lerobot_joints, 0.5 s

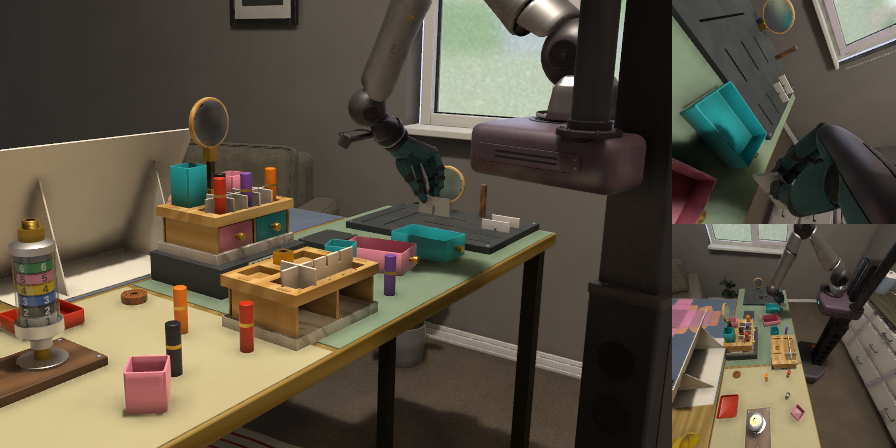R joints -7 53 4 104 128 -61 -59, 428 -53 138, -40 -13 -91, 23 -97 3, 0, tips 16 39 124, 22 53 126, 5 53 126, -12 48 122, -28 49 110. Torso joints 841. Base. Camera -599 1088 452, 73 -64 -24, -65 -76 1
{"j1.pos": -7.4, "j2.pos": 52.7, "j3.pos": 4.3, "j4.pos": 103.9, "j5.pos": 128.2, "j6.pos": -60.6, "j7.pos": -59.2, "grip.pos": 0, "thumb_x.pos": 16.0, "thumb_y.pos": 38.6, "thumb_z.pos": 124.0, "index_x.pos": 22.0, "index_y.pos": 52.6, "index_z.pos": 126.1, "middle_x.pos": 4.6, "middle_y.pos": 52.8, "middle_z.pos": 125.5, "ring_x.pos": -11.9, "ring_y.pos": 47.8, "ring_z.pos": 121.8, "little_x.pos": -27.9, "little_y.pos": 49.1, "little_z.pos": 109.6, "t1.pos": 840.8, "forward.pos": 0.0, "left.pos": 0.0, "turn_left.pos": 0.0}

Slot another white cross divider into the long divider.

{"j1.pos": -20.8, "j2.pos": 51.9, "j3.pos": 12.2, "j4.pos": 101.4, "j5.pos": 137.6, "j6.pos": -71.8, "j7.pos": -50.8, "grip.pos": 0, "thumb_x.pos": 17.6, "thumb_y.pos": 54.7, "thumb_z.pos": 117.9, "index_x.pos": 20.2, "index_y.pos": 40.9, "index_z.pos": 121.2, "middle_x.pos": 4.3, "middle_y.pos": 47.8, "middle_z.pos": 122.7, "ring_x.pos": -11.7, "ring_y.pos": 46.2, "ring_z.pos": 121.1, "little_x.pos": -27.8, "little_y.pos": 49.1, "little_z.pos": 109.6, "t1.pos": 841.7, "forward.pos": 0.0, "left.pos": -0.1, "turn_left.pos": 0.0}
